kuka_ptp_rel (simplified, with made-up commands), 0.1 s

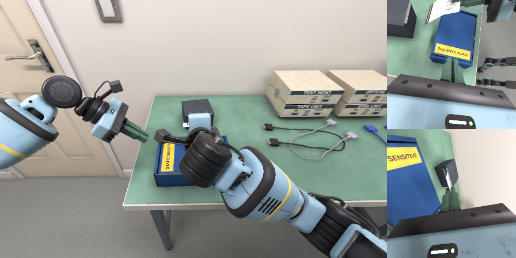R joints 77 10 -58 115 -8 -95 146, 577 -16 167, 91 4 -41, 41 3 91, 0. L joints 90 42 -50 94 100 -77 134, 557 138 143, 4 -70 -71, -100 -3 -3, 4. Torso joints 381. Base. Head -1 42. Camera 207 -1 488, 74 -1 -67, -1 -100 0

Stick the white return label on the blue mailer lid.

R: PTP_REL {A1 -2.29, A2 -1.11, A3 0.01, A4 1.45, A5 -3.31, A6 -1.01, A7 -0.97}
R: GRIP(0.1)
L: PTP_REL {A1 -0.03, A2 -0.04, A3 -0.03, A4 -0.07, A5 -0.02, A6 0.01, A7 -0.04}
L: GRIP(6.9)
